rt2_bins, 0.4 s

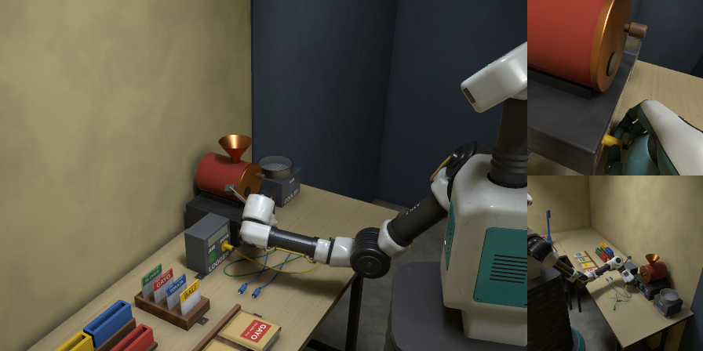R 563 -426 861, 42 -14 -90, -32 -95 1, 0, tips 17 37 106, 18 59 109, 6 44 63, -10 43 56, -22 42 51. Base. Camera 224 895 1782, 19 -86 -47, -98 -22 0

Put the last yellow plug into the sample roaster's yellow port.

0 126 127 127 130 126 129 255 128 128 128 128 128 128 128 129 128 128 128 128 128 128 128 128 128 128
